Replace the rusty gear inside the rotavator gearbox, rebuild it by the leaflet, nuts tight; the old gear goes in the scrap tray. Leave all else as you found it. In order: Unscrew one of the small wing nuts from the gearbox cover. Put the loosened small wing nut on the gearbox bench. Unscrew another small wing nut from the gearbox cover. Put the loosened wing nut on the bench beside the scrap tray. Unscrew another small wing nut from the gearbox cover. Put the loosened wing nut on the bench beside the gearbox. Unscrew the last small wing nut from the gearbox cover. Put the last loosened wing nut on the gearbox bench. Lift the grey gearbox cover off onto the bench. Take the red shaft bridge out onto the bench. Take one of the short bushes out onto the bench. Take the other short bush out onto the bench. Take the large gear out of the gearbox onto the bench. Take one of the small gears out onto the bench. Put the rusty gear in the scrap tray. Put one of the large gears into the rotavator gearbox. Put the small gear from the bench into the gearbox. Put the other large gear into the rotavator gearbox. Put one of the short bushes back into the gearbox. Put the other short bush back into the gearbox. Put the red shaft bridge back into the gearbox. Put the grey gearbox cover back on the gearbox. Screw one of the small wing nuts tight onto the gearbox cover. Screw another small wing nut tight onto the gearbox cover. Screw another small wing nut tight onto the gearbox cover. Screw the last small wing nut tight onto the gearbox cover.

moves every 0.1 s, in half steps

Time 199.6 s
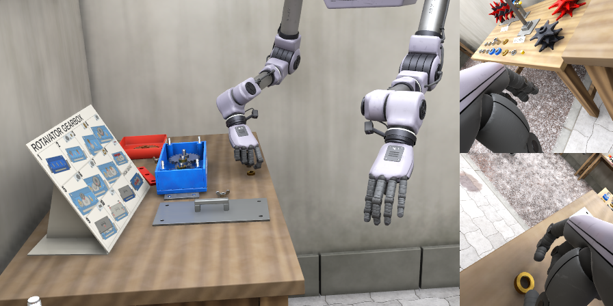C517 R506634641500600500537500407022t515520608i523572609m505543574r489540566l473538559e543561722 L572616509500600500555500583096t515512623i526395624m505394625r484394622l460398603e621560601

hold
hold
R500516500
R499532502
R500534500
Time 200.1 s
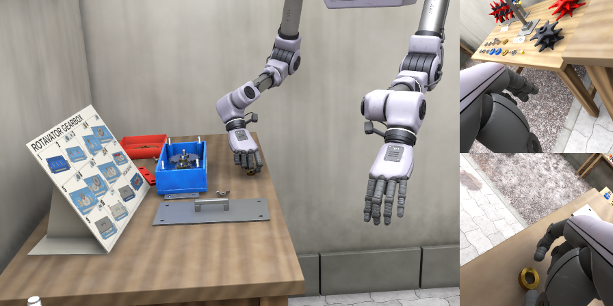C517 R506639641500600500537500407022t515520608i523572609m505543574r489540566l473538559e543561720 L572616509500600500555500583096t515512623i526395624m505394625r484394622l460398603e621560601

R500526500t500502500i500499500
R500514500t500505500i499495500
hold
R502504501
Ri499496501
hold
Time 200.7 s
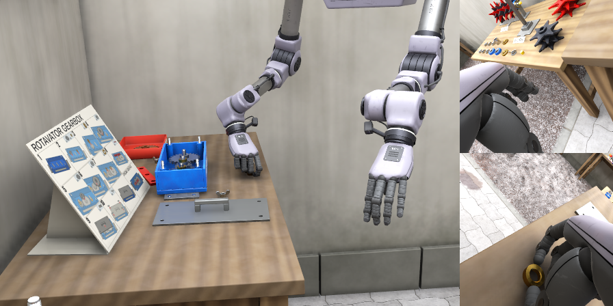C517 R506641641500600500537500407015t515525608i523567609m505543574r489540566l473538559e544562718 L572616509500600500555500583096t515512623i526395624m505394625r484394622l460398603e621560601

Rt500501501i499496501
Rt500503501i499496501
R501504503i499496500
Rt500499500i500499500
Rt500502499i500498499m500500499r500500499l500500499
Rm500500497r500500497l500500497
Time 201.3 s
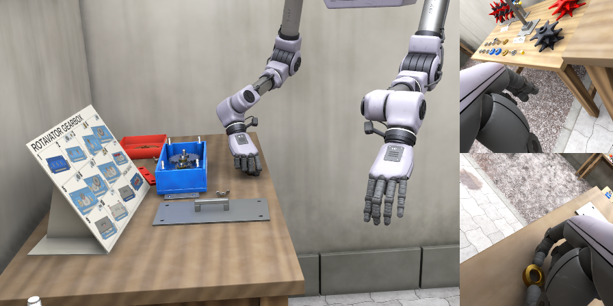C517 R506641641500600500537500407012t515526608i522562609m505543574r489540566l473538559e544562718 L572616509500600500555500583096t515512623i526395624m505394625r484394622l460398603e621560601

Rt501503499i500497499
Rm500500497r500500497
R501502503m500500497r500500497l500500498
R499490502
R495474504500502500500t500502500m500500497r500501498l500501498
R474456507500514500500
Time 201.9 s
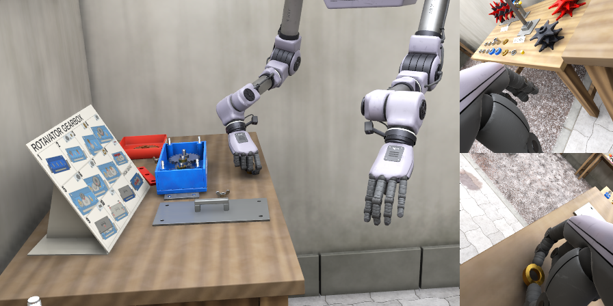C517 R505639641500600500536500407011t516527608i522563609m505544569r489540560l473538555e543561720 L573616509500600500555500583096t515512623i526395624m505394625r484394622l460398603e621560601

R452442515500526500500
R432430520500538500500
R424426522500546500500
R417432522500554500500
R414444523500564500500
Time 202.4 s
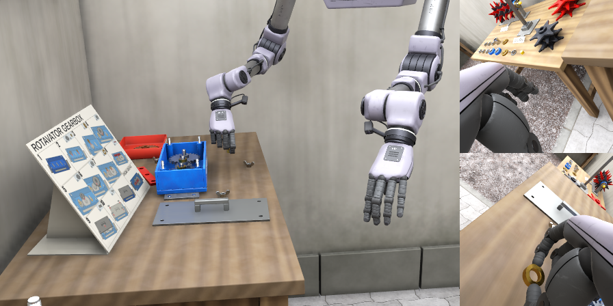C517 R490623646500600500506500400011t515527608i522563609m505544567r488541560l473539554e530551734 L572616509500600500555500583096t515512623i526395624m505394625r484394622l460398603e621560601

R415464524499578502500
R421484523499584502500
R425500520499576502500
R419508522499566502500
R415514524502550501500
